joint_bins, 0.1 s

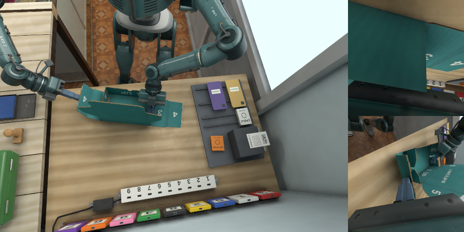R joints 90 60 -102 93 -46 58 -165, 476 -198 90, 0 71 -70, -1 70 71, 0. L joints 101 26 -129 115 -144 64 -67, 504 107 25, 68 0 -74, 0 100 0, 2. Torso joints 392. Base. Camera 761 160 836, -32 6 -95, -9 99 9

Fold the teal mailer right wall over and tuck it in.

128 128 128 127 128 128 128 0 128 128 128 128 128 128 128 0 128 128 128 128
